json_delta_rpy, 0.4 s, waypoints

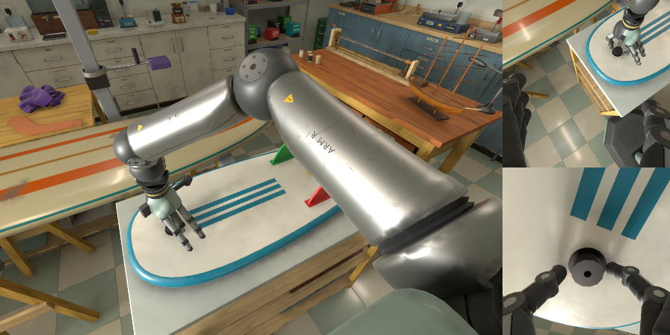R 580 -9 57, 0 0 -100, -90 -44 0, 44, tips 0 -32 145, 23 103 129, 0 30 146, -23 103 129. L 432 253 369, 53 -34 -78, -59 -80 -5, 126, tips 0 76 145, 23 -74 147, 0 -74 147, -23 -74 147. Base. Head -27 43. Camera 128 -35 653, 65 -33 -69, -45 -89 0

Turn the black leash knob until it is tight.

{"right": {"position": {"x": 0.2, "y": 0.6, "z": 0.9}, "rotation": {"roll": 0.4, "pitch": 0.5, "yaw": 50.8}, "grip": 0.36, "index": {"index_x": 0.0, "index_y": 0.7, "index_z": 0.2}, "middle": {"middle_x": 0.0, "middle_y": -0.4, "middle_z": 0.0}, "ring": {"ring_x": 0.0, "ring_y": -0.6, "ring_z": 0.0}}, "left": {"position": {"x": 0.5, "y": 0.6, "z": 0.8}, "rotation": {"roll": 0.0, "pitch": -0.1, "yaw": 0.0}}, "base": {"forward": 0.0, "left": 0.2, "turn_left": 0.0}, "head": {"pan": 0.1, "tilt": 0.0}}
